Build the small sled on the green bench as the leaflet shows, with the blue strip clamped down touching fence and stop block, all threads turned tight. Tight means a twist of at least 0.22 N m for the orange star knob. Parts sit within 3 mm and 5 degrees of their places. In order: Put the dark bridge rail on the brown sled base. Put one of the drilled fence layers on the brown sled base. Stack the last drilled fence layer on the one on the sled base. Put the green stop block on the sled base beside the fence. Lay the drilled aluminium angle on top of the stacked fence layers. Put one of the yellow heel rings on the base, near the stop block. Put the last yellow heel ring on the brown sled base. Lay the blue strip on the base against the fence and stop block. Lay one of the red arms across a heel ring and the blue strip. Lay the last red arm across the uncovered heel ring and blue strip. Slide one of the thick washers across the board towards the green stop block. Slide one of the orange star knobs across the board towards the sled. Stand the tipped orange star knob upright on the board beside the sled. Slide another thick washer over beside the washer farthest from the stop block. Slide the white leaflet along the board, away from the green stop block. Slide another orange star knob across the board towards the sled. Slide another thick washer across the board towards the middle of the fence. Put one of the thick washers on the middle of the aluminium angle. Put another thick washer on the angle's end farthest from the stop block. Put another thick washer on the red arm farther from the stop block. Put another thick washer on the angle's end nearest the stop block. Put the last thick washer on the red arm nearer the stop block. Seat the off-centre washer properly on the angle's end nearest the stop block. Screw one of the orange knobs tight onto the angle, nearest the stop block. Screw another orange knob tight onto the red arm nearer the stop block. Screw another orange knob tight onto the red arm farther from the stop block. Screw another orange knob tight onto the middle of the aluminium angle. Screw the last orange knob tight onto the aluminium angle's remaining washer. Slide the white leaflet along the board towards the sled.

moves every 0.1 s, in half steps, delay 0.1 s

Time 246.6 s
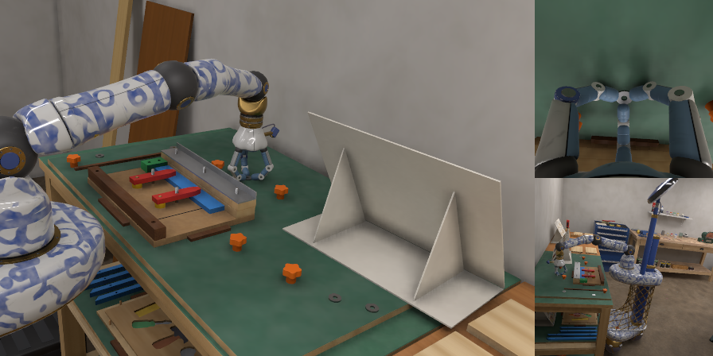C523 R496647582500600500526500403018t500483632i515508632m485508632e458569512

R497444499
R493414494
R486404486t500503498i493497497m506497497
R462420467500506500500t500504498i493497496m507497496
R437448444500510500500
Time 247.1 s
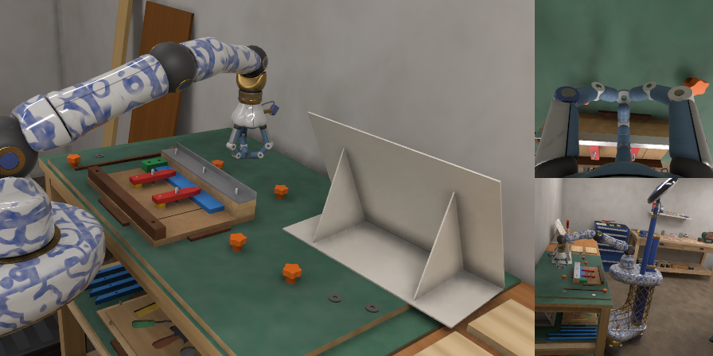C523 R494629580500600500526500403018t500483632i515508633m486508632e457560509

R423478428500514500500
R418498426501514502500
R418508426499514503500e472424440
R423508430499514503500
R437506444499510503500
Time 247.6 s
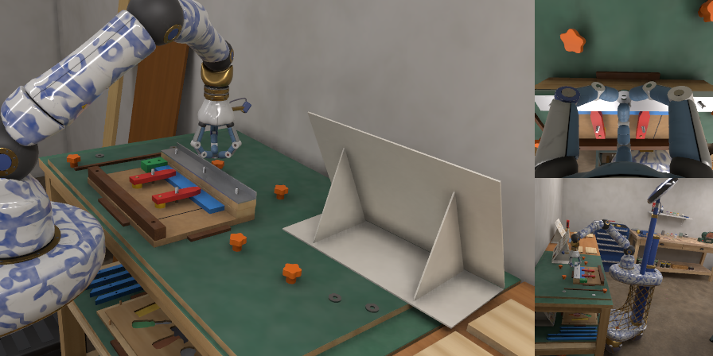C523 R473625562501600501514501401018t500483632i515508633m486508633e454534489

R456506461499508503500
R478504480
hold
hold
hold
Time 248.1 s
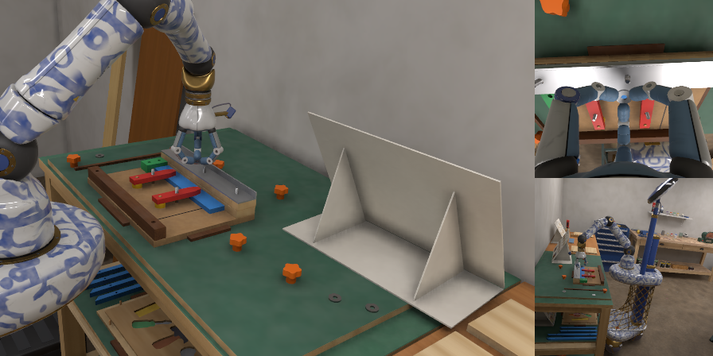C523 R466626555500600500509500400018t500483632i515508633m486508633e449527483

hold
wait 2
R503500501
R507502502
R510504503501500502500
R510506503
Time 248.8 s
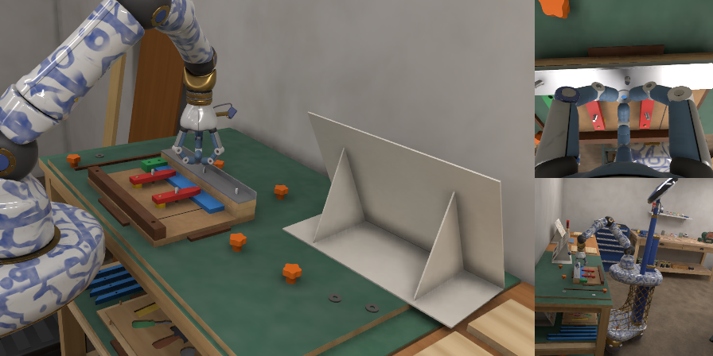C523 R466626555500600500509500400018t500483632i515508633m486508633e450527484

R510506503
R510504503500498500500
R509504501
R509506501
R507506502501500502500
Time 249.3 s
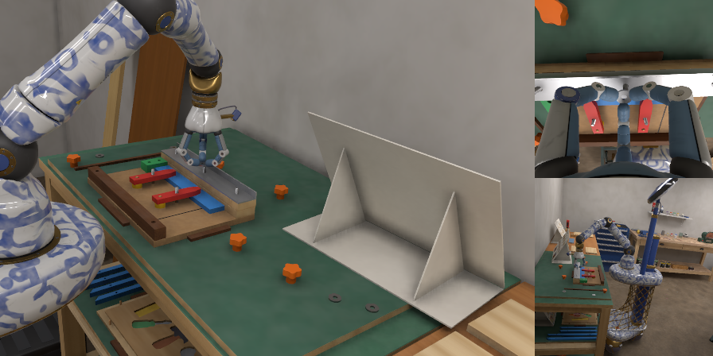C523 R469628556499600500510501401018t500483632i515508633m486508633e452529484

R505508502i493496495
R503510501500500500500
R500510500
R497508499
hold
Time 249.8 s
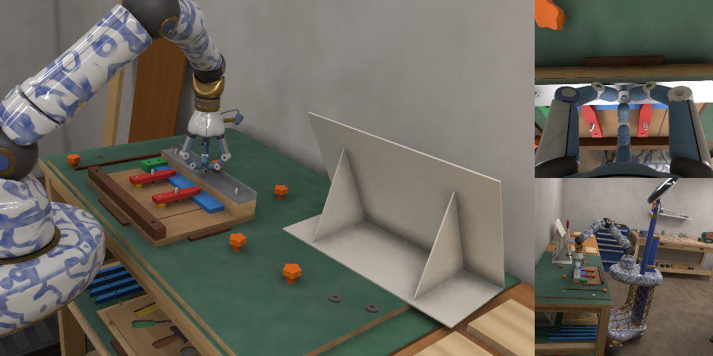C523 R470630556498600500510501401018t500483632i515508633m486508632e453531485

R500500500
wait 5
Rt500503498i494496496m505497497
Rt500501499i497498499m502499499
Rt500499500i501500500m499500500
Ri501501500m499501500
Rt500498500i502501500m498501500
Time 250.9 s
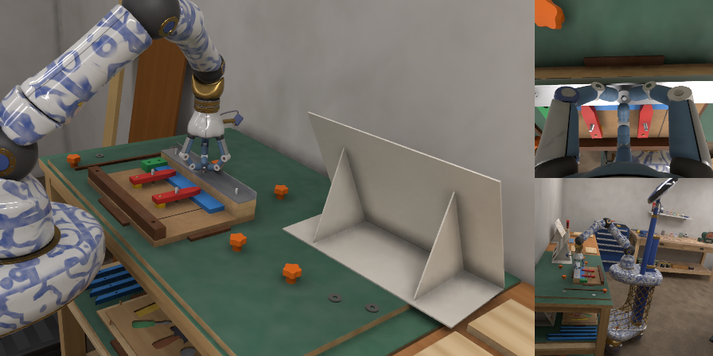C523 R470631556498600501510501401018t500483632i515508633m486508633e453531485

Rt500497500i503502500m497502500
Rt500494500i504503500m495503500
Rt500492501i504503500m495503500
Rt500493501
Rt500495501
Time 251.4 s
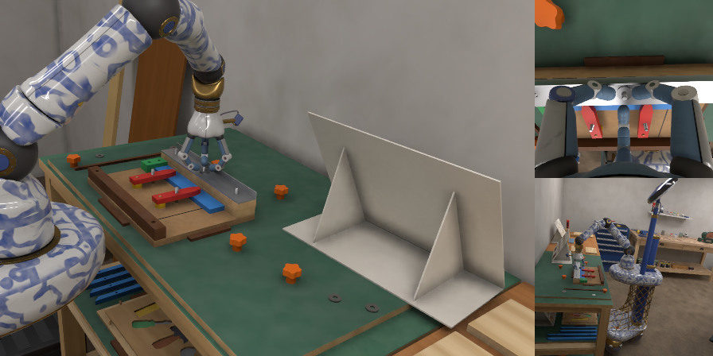C523 R470631556498600501510501401028t500478632i519511633m481510632e453531485

Rm499501500
Rt500497501
Rt500498501
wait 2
R502476499t500497501i502501500m498501500
R506454493
R527460464t500500501
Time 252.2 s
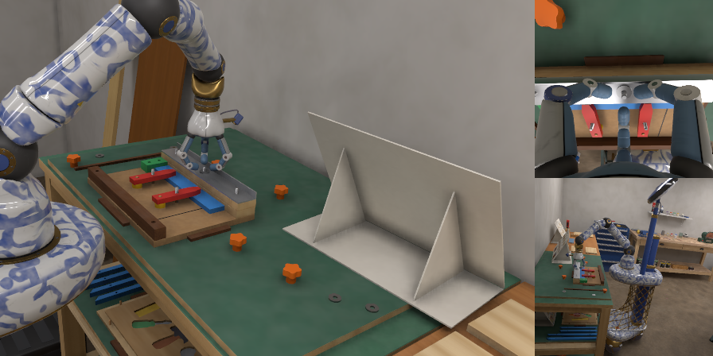C523 R470629556498600501510501401034t500473633i521512633m479512633e452530484

R551480435t500502500
R563492417
R565498415498500501500
R565500416
R567500416
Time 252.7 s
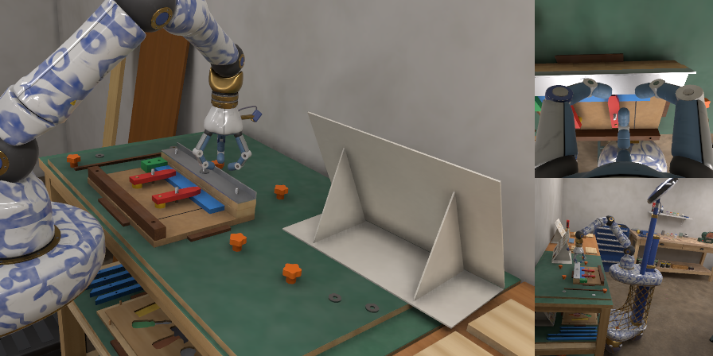C523 R483623540499600501510501401036t500474633i523513633m478513633e453526472

R567500416
R567500416
R567500416
R565498416
R565498416
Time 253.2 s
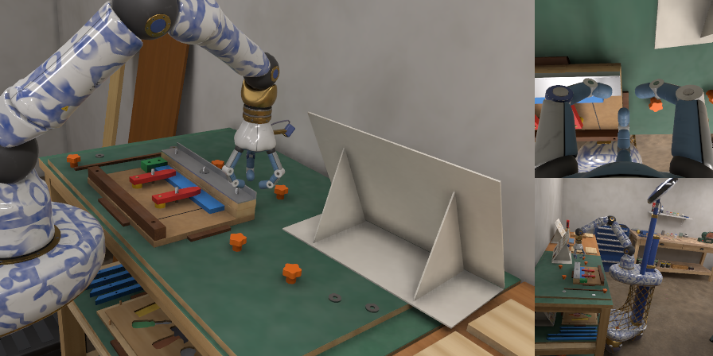C523 R500623520499600501510501401036t500474633i523513633m478513633e456527458

R565500416
R567500416
R567500416
R565500416
R567500416
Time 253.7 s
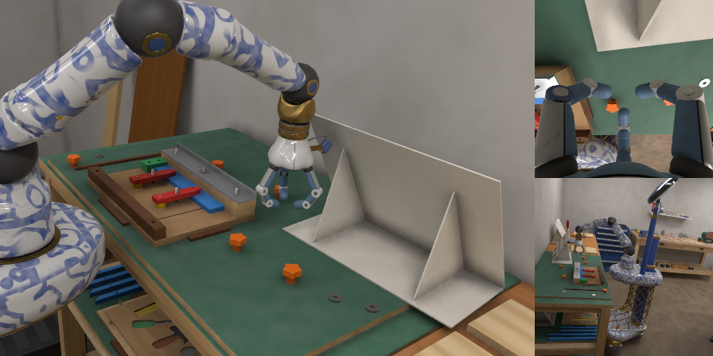C523 R520623495499600501510501401036t500474633i523513633m477513633e460532448

R567500416
R567500416
R566500418
R566498418
R567498416
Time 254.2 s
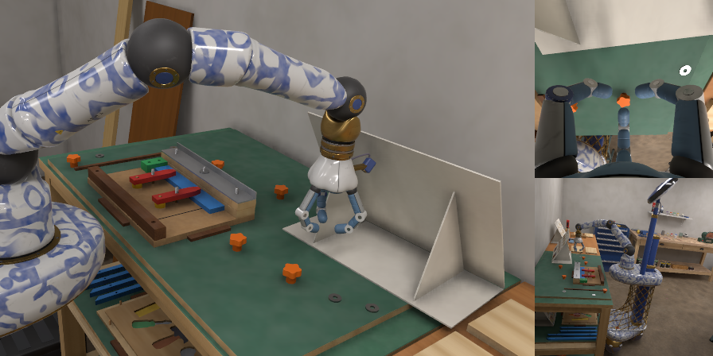C523 R538623473499600501510501401036t500474633i523513633m477513633e466541440

R567500416
R565504421
R559510429
R539524454
R517532481
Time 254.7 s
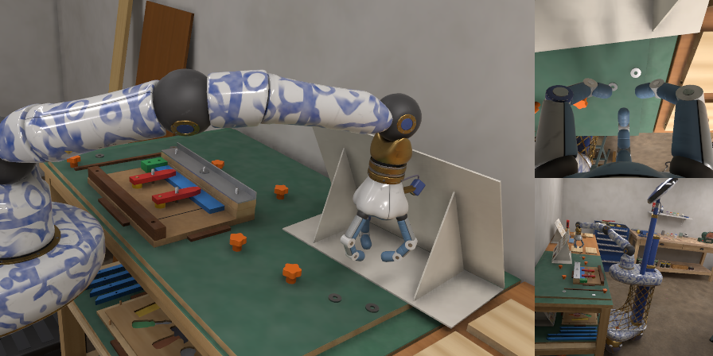C523 R555624451499600501510501401036t500474633i523513633m477513633e475559440

R505522496
hold
R501500502499500498500
hold
hold
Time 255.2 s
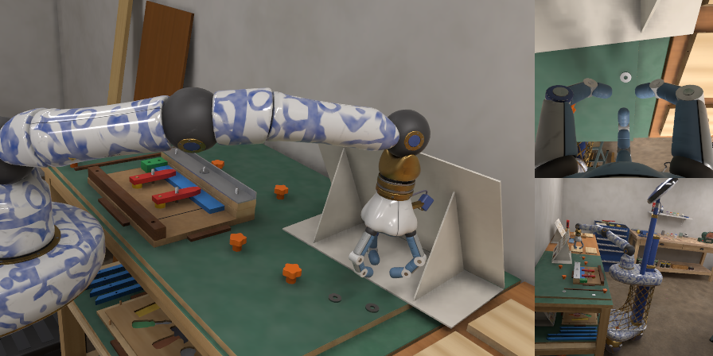C523 R558628448500600500510500401036t500474633i523513633m477513633e476564441

hold
R500522500
R499544498
R501560496
R501564496
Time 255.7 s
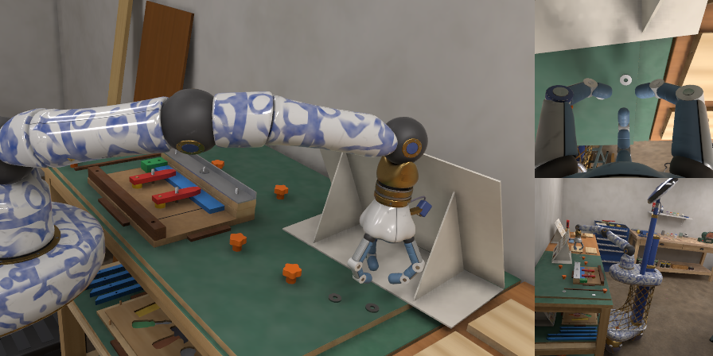C523 R558633448500600500510500401036t500474633i523513633m477513633e477565440

R501556497
R499544498
R499524498
R500508500
hold
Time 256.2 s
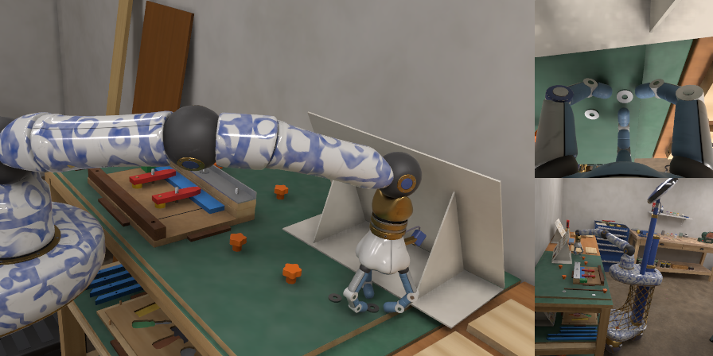C523 R558646448500600500510500401036t500474633i523513633m477513633e478570438

hold
hold
R500500500
R500502500
R500504500
R500506500
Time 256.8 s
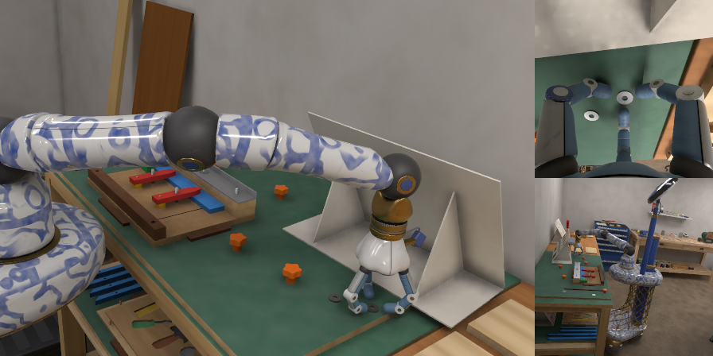C523 R558646448500600500510500401036t500474633i523513633m477513633e478570438

Re499496504
R500500500
Ri500501500
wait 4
Rt500502500i499499500m502499500
Rt500505500i496497500m504498500
hold
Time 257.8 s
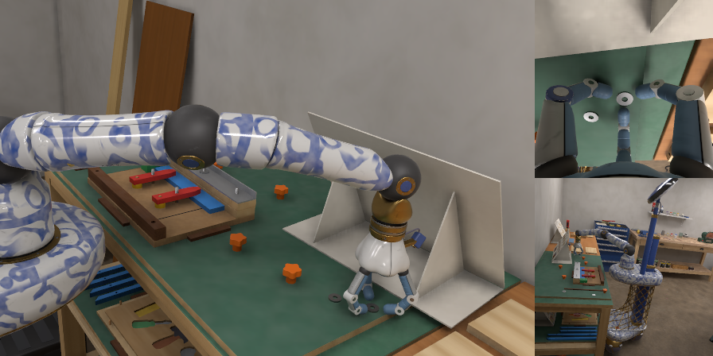C523 R558647448500600500510500401035t500475633i522513633m478512633e478570439

Rt500504500i496497500m504498500
R499502498t500503500i495498500m504497500
Rt500503500i495498500m504497500
R500502500t500503500i496498500m504497500
Rt500503500i496497500m505498500
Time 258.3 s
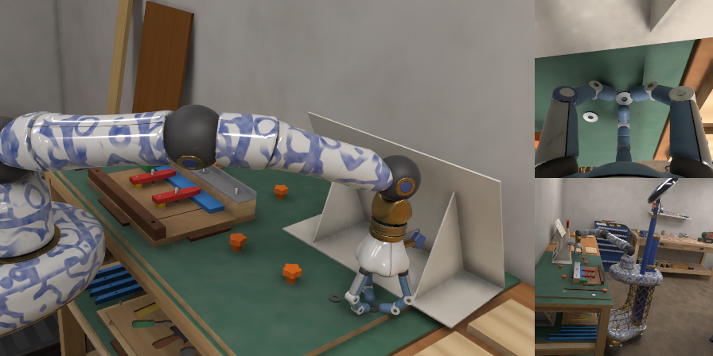C523 R558647448500600500510500401021t500481632i515509633m484509633e478570439

Rt500504500i500499500m501500500
Rt500504500
Rt500500499i497499498m503499498
Rt500501498i494497496m506497496
hold
R498500501i494498497m506497497
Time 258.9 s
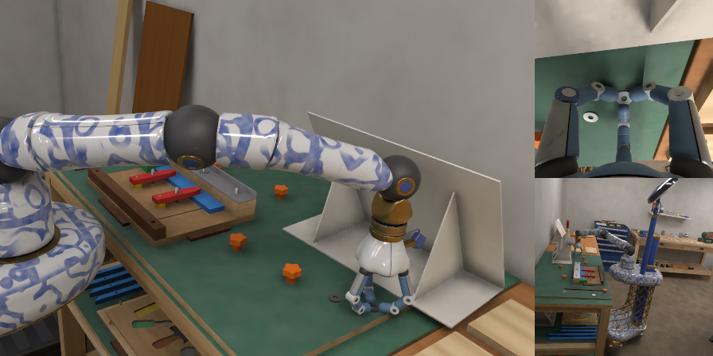C523 R558647448500600500510500401018t500483632i515508632m485508632e478570439

hold
R500500500t500502499
Rt500503499i493498497m507497497
Ri492497496m508497496
Rt500503498
R500500500
R500482500
R500456500
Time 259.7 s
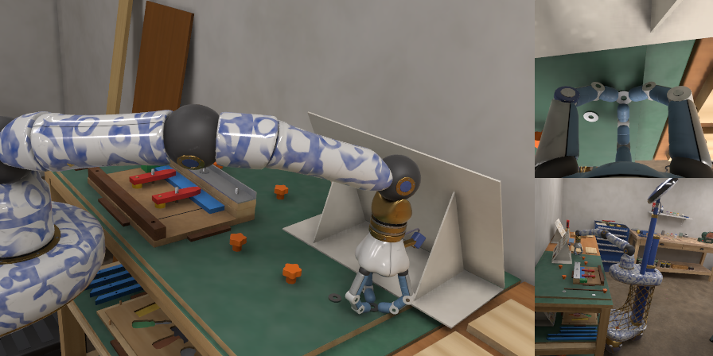C523 R557647448500600500510500401018t500483632i515508633m485508633e478570439

R497426503
R494408507
R476416528
R457436550
R439462567
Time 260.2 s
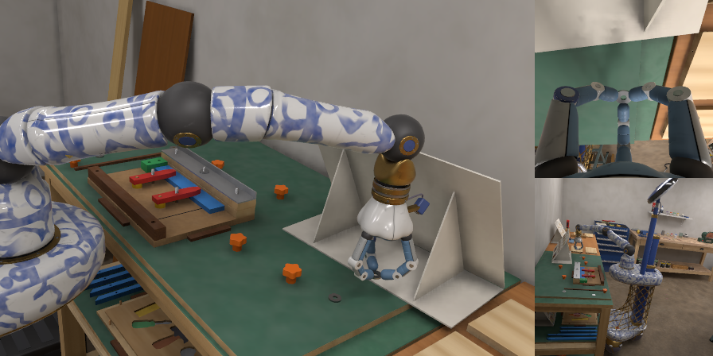C523 R556629450500600500510500401018t500483632i514508633m486508633e475559439

R434486575
R431500579
R430502581
R430502581e472452523
R431504580e474458527
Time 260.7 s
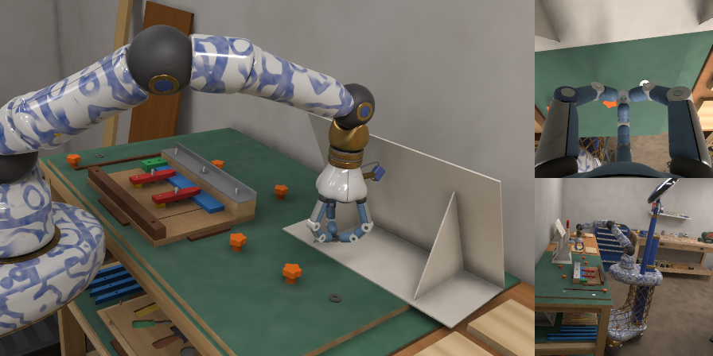C523 R538624470501600499510499401018t500483632i514508633m486508633e465541438

R432504582
R433502580
R431502580500500500500
R431502579
R431502580
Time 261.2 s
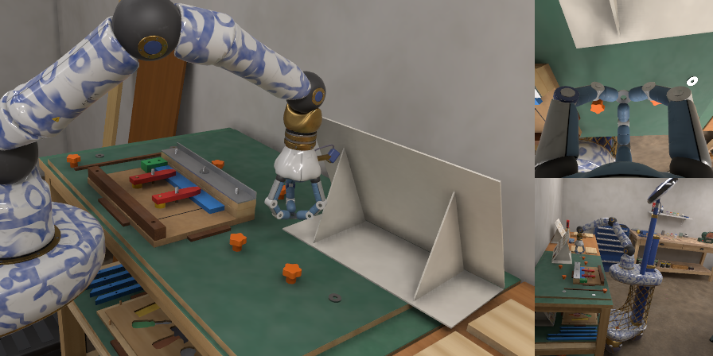C523 R519625491501600499510499401018t500483632i514508633m486508633e459531446

R433502580
R431502580
R431502580i492498496m507496495
R435502577
R438502574
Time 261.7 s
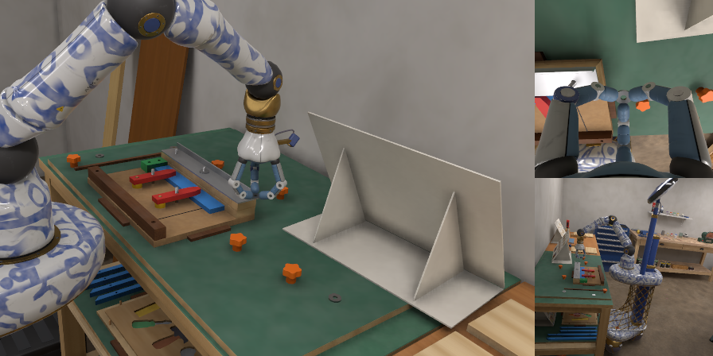C523 R501626513500600499510499400018t500483632i514508633m486508633e455526456

R450502561
R465502543
R480500522
hold
hold
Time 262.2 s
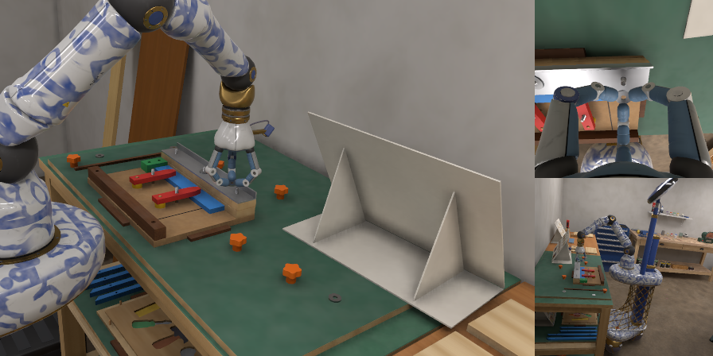C523 R489626527500600499510499401018t500483632i514508633m485508633e453525464

hold
hold
R500500500
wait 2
R502500499
R505502502
R508504504
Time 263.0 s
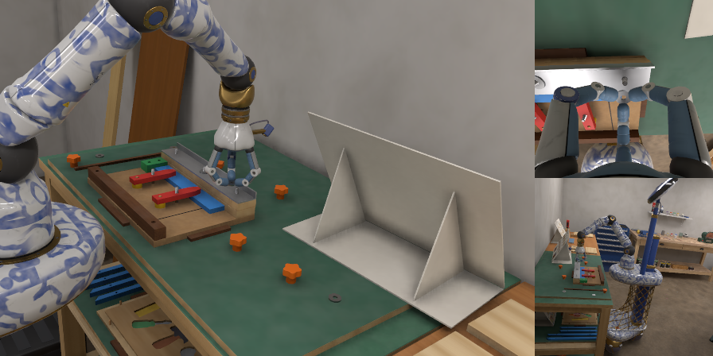C523 R489626527500600500510500401018t500483632i514508633m485508633e453525464

R508506504498500501500
R508506504
R506506504
R506504504
R508506504499500503500
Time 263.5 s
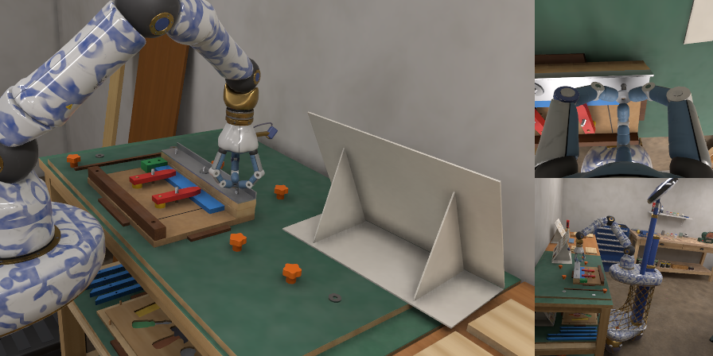C523 R491628528499600499510499401018t500483632i514508633m485508633e455527465

R505508502t500503499i493497495m508496494
R503508501
R500508500
R500510500
R500510500
